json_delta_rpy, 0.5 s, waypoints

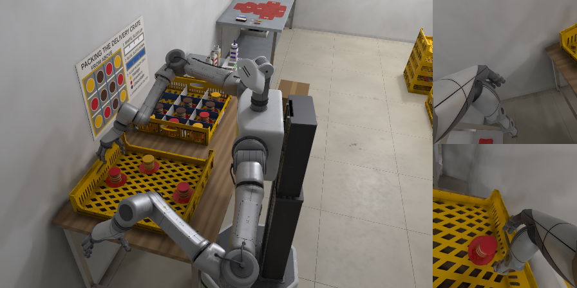R 706 -44 909, -1 0 -100, 76 65 -1, 79, tips 11 3 134, 26 99 135, 7 99 135, -11 43 71. L 506 523 1030, 0 0 -100, -99 -17 0, 104, tips 9 10 133, 25 -112 135, 6 -113 135, -11 -113 131. Base. Camera 106 1168 2032, 7 -77 -63, -99 -11 2

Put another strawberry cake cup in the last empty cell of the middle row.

{"right": {"position": {"x": 2.7, "y": 22.3, "z": -43.2}, "rotation": {"roll": 0.1, "pitch": -0.5, "yaw": 1.6}, "thumb": {"thumb_x": -0.4, "thumb_y": -0.4, "thumb_z": -0.2}, "index": {"index_x": 0.0, "index_y": 0.2, "index_z": 0.0}, "middle": {"middle_x": -0.1, "middle_y": -0.3, "middle_z": 0.3}, "ring": {"ring_x": 0.0, "ring_y": 0.6, "ring_z": -0.1}}, "left": {"position": {"x": 0.1, "y": -0.4, "z": 0.1}}, "base": {"forward": 0.1, "left": 0.0, "turn_left": 0.0}}
